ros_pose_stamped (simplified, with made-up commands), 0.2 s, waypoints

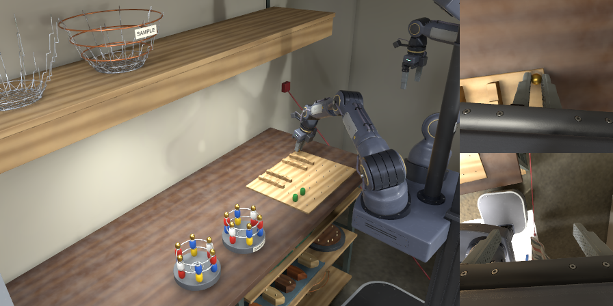R 279 -377 377, 0 0 -100, 0 -100 0, 110. L 652 -133 30, 34 -4 -94, -11 -99 0, 15. Base. Camera -429 1287 993, 65 -59 -48, -69 -73 -4
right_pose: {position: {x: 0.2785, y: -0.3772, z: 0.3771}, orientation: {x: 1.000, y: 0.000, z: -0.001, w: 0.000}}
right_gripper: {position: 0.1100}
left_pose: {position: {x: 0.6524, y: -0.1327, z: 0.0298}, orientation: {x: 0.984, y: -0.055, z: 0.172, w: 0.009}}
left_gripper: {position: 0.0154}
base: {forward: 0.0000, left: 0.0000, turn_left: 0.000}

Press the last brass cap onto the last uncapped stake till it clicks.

right_pose: {position: {x: 0.2785, y: -0.3773, z: 0.3770}, orientation: {x: 1.000, y: 0.000, z: -0.001, w: 0.001}}
left_pose: {position: {x: 0.6529, y: -0.1329, z: 0.0343}, orientation: {x: 0.983, y: -0.056, z: 0.173, w: 0.009}}
left_gripper: {position: 0.0000}
base: {forward: 0.0000, left: 0.0001, turn_left: 0.000}
